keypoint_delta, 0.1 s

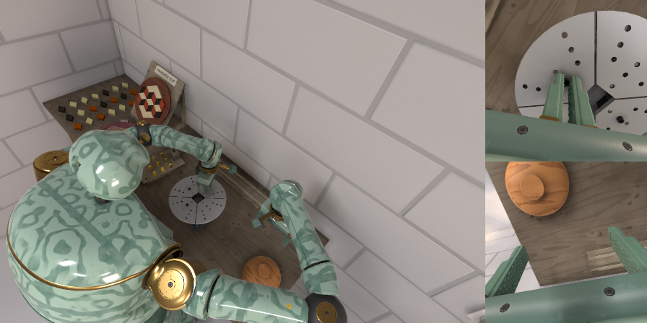R 180 801 411, 0 100 0, -72 0 69, 99. L -43 864 613, 0 100 1, -31 0 -95, 8. Base. Camera 992, 8 75 66, 99 -10 0

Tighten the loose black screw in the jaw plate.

R500499500 L500500499496499512507499488 B500500500
